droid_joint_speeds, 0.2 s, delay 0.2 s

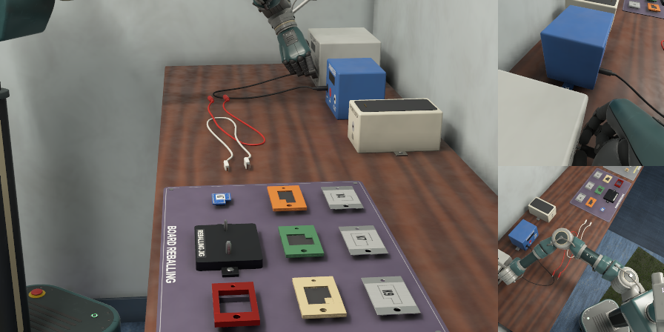R joints 99 62 -123 74 -111 87 -7, 536 -566 33, 38 -29 -87, -81 -56 -17, 2, tips 18 35 105, 18 59 108, 7 45 63, -10 43 56, -22 42 51. Torso joints 676. Base. Camera -1244 -1471 536, 79 49 -35, 53 -85 0

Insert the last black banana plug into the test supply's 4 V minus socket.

[0.15, 0.10, 0.02, 0.19, -0.04, 0.17, 0.01, 0.88, 0.000, -0.008, 0.005, 0.000, 0.000, 0.000, 0.000, -0.006, 0.027, 0.000, -0.006, 0.026, 0.000, -0.001, 0.016, 0.000, 0.000, 0.000, 0.00]
